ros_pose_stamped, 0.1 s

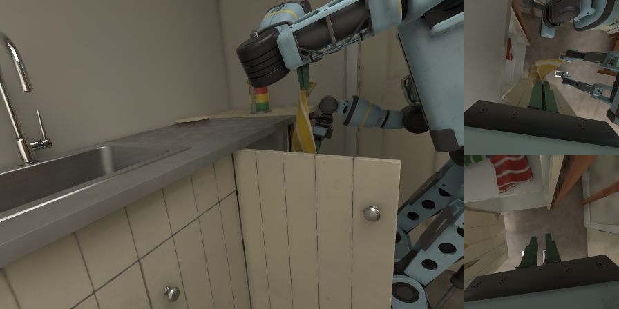R 395 -170 753, 26 3 -97, 9 -100 -1, 17. L 367 26 1041, 0 -21 -98, -100 4 0, 3. Base. Camera 97 851 1064, 57 -78 -26, -82 -56 -12
right_pose: {position: {x: 0.3950, y: -0.1696, z: 0.7529}, orientation: {x: -0.990, y: -0.044, z: -0.132, w: 0.009}}
right_gripper: {position: 0.0167}
left_pose: {position: {x: 0.3669, y: 0.0257, z: 1.0412}, orientation: {x: 0.689, y: -0.717, z: 0.074, w: 0.073}}
left_gripper: {position: 0.0033}
base: {forward: 0.0000, left: 0.0000, turn_left: 0.000}

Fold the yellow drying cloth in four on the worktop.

right_pose: {position: {x: 0.3947, y: -0.1703, z: 0.7530}, orientation: {x: -0.990, y: -0.044, z: -0.132, w: 0.010}}
left_pose: {position: {x: 0.3664, y: 0.0247, z: 1.0415}, orientation: {x: 0.689, y: -0.717, z: 0.073, w: 0.073}}
left_gripper: {position: 0.0058}
base: {forward: -0.0018, left: 0.0128, turn_left: 0.005}
